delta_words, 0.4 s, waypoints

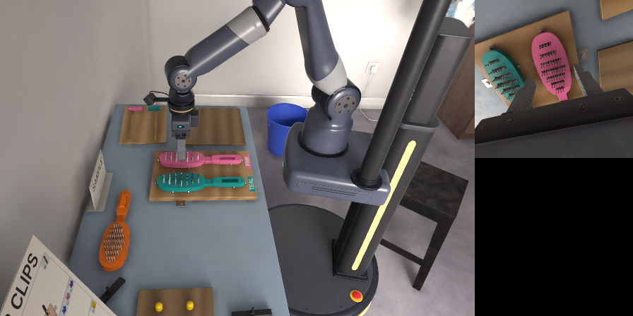R -105 653 834, 0 100 0, -9 0 100, 66. Base. Camera 717, 5 63 77, 100 -8 0

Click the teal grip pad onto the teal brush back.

R left 57 up 8 away 123 ccw 2 close 43
